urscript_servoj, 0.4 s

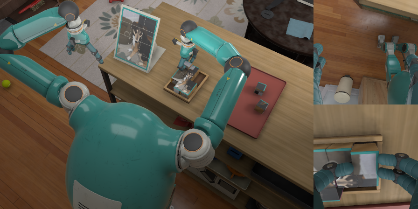R joints 122 36 -90 75 -78 79 -107, 569 -11 59, 1 0 -100, 98 -18 1, 33, tips 0 -26 130, 12 24 131, -12 24 131. L joints 122 117 -63 131 -55 104 -42, 306 346 244, 0 0 -100, 0 -100 0, 126, tips 0 75 145, 12 -74 147, -12 -74 147. Torso joints 387. Base. Camera -295 -320 1191, 45 26 -85, 43 -90 -5
servoj([2.1286, 0.6363, -1.5750, 1.3026, -1.3562, 1.3855, -1.8699]) # right
rq_move(188) # right
set_thumb([0.000, -0.026, 0.130]) # right
set_index([0.012, 0.024, 0.131]) # right
set_middle([-0.012, 0.024, 0.131]) # right
servoj([2.1349, 2.0359, -1.1063, 2.2920, -0.9666, 1.8203, -0.7277]) # left
rq_move(0) # left
set_thumb([0.000, 0.075, 0.145]) # left
set_index([0.012, -0.074, 0.147]) # left
set_middle([-0.012, -0.074, 0.147]) # left
set_torso([0.387])
set_base([0.000, 0.000, 0.0000])

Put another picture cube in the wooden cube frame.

servoj([2.1138, 0.6241, -1.5801, 1.2891, -1.3658, 1.3729, -1.8739]) # right
rq_move(217) # right
set_thumb([0.000, -0.019, 0.126]) # right
set_index([0.012, 0.018, 0.129]) # right
set_middle([-0.012, 0.019, 0.129]) # right
set_base([0.000, 0.000, 0.0001])
